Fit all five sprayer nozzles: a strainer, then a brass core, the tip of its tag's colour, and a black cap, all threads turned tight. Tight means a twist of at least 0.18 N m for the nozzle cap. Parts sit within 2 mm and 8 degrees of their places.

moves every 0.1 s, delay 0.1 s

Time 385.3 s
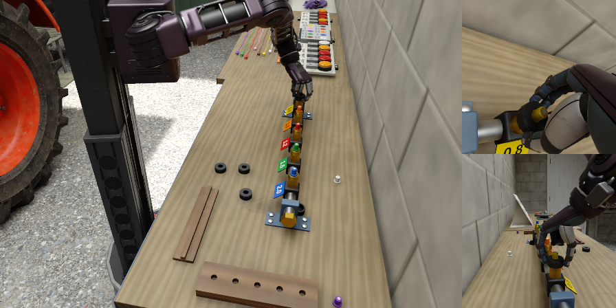C537 R560636515500600499568500426033t509516604i520562606m506561606r491534548l482533545e524556481

R499499500501449500500t502498500m500503500r500500505l501499502
R498499501500450500500r500500504l501500504e506498457
R498499501500450500500e506510450
R498500501500450501500r500500502e505522445
R500500499501451500500r500500502l500500501
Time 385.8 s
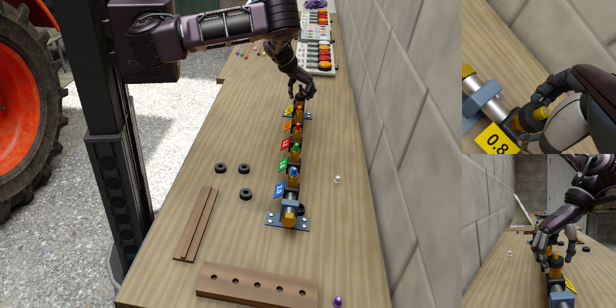C537 R560636516500600499600500505040t512513604i520565606m506566606r492533553l482532549e529557459

R500500500501450500500l500500501
R499499501501455500500t501505501i500494500m500494500
R499499501501472500500
R500499501500489500500t501505500i500494500m500494500
R500500500500497500500t500505500i499499500m500499500
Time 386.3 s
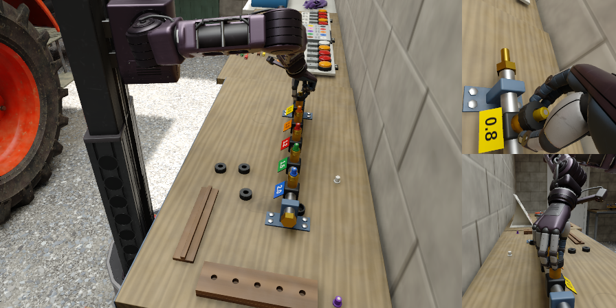C537 R560636515500600500575500566032t512517605i521561606m506561606r492533555l482532550e528560443

R499500501500505500500t500505499
R498500500500525500500t500503499i499496499m500497499e502505508
R499500501500545500500t501507498i499493498m499494498r500500499l500501499
R499500501500556500500t502511497i499490498m499491497r500500497l501500498e504507530
R499499500500551500500i499492498
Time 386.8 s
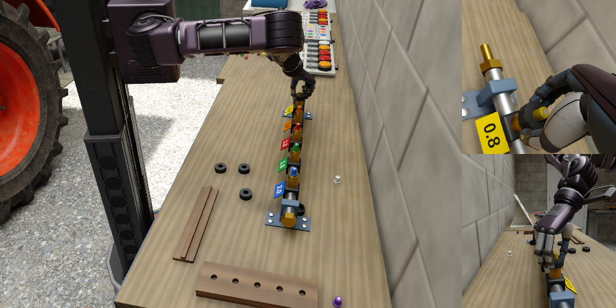C537 R560636516500600500594500533028t511519604i520559605m505561605r492534554l482533549e529561446

R499499500499531499500t504511498m500493498l501500498
Rt507511498r500500498l500500498
Rt509511498r500500498
R498499499500501500500r500500498l500500498
hold
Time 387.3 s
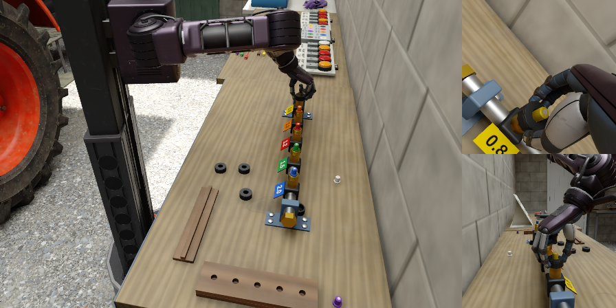C537 R561636515500600500600500497027t509520604i521559605m506560605r492533551l482533546e530563455

Rt509511498r500500498l500501498
Rt509512498i498492499m499493498r500501498
R499499501500503500500t509520494i497488497m499489496
R499499501500508500500t510525492i497485496m499486495l500501499
R499499501500515500500t510525491r500501499e499495515
R498500501500520500500t511526491i497484496m499486495l500501499e498489524
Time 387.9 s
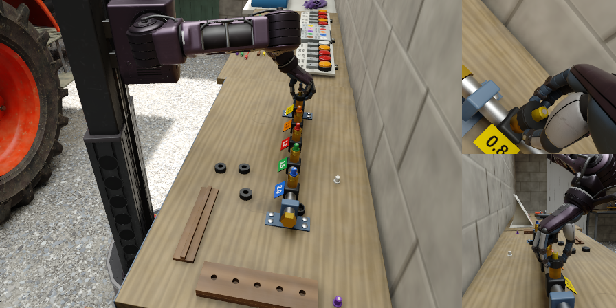C537 R560636515500600500599500490026t509520604i521558605m505559605r492534548l482534544e530564456

R498499501499523500500e496484529
R498499501499523500500r500501499e494483530
R499499501500523500500
R499499500500522500500t514526491i497484495
R499500500500516500500
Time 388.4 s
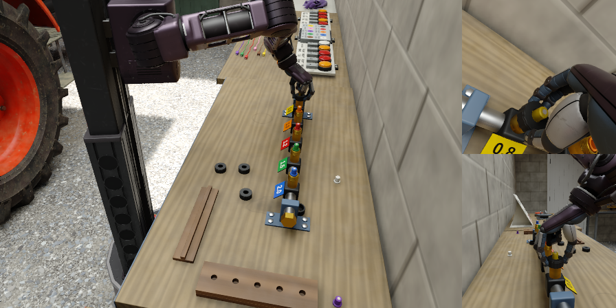C537 R561636516500600500589500454025t507521604i521558606m504558605r492536547l482535543e528558468

Rt516527490r499501500
hold
Rt518527490
hold
Rt512518495i497490497m500492497
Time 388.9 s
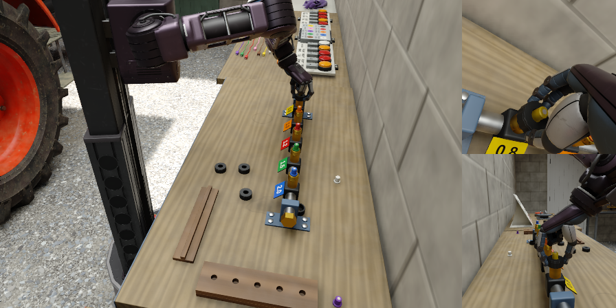C537 R560636515500600500585500447024t506521604i522557606m504558605r491536547l482535543e528559470

Rt503504499i499497499m500498499
R499499500t500499500i500502500m500501500
Rt500496500i500504500m500503500
Rt502493500i500507500m500506500r500499501l500500501
R499499501500501500500t505490500i499510499m500510500r500498503
